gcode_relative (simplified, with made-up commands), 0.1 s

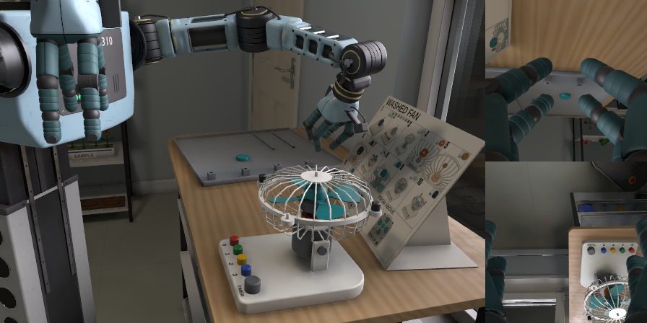R 343 -292 370, 0 0 -100, -57 82 1, 112, tips 19 -66 131, 19 66 131, -19 66 131, -19 -66 131. L 518 272 200, -35 34 -88, -70 -72 0, 22, tips 19 19 131, 19 -19 131, -19 -19 131, -19 19 131. Base. Camera 677 -653 483, -34 88 -34, 93 36 1

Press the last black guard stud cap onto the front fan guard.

T2 G91 G1 X-8.1 Y15.9 Z-1.0 A0.0 B0.5 C10.0 S22.7
